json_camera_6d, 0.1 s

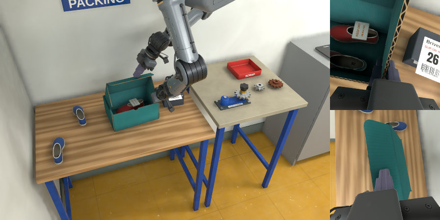R -137 -172 1396, -55 64 54, -39 -77 51, 0. L -50 -52 1554, -29 21 93, 89 -29 34, 13. Base. Camera 1083, 0 -76 -65
{"right": {"position": [-0.137, -0.172, 1.396], "rotation": [-0.741, -0.065, -0.669, -0.392, -0.766, 0.509], "gripper": 0.000}, "left": {"position": [-0.050, -0.052, 1.554], "rotation": [-0.345, -0.933, 0.101, 0.893, -0.293, 0.340], "gripper": 0.013}, "base": [0.000, 0.000, 0.000]}

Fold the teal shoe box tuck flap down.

{"right": {"position": [-0.134, -0.159, 1.400], "rotation": [-0.741, -0.064, -0.668, -0.395, -0.763, 0.512], "gripper": 0.000}, "left": {"position": [-0.050, -0.053, 1.555], "rotation": [-0.342, -0.934, 0.102, 0.894, -0.290, 0.341], "gripper": 0.000}, "base": [0.000, 0.000, 0.000]}
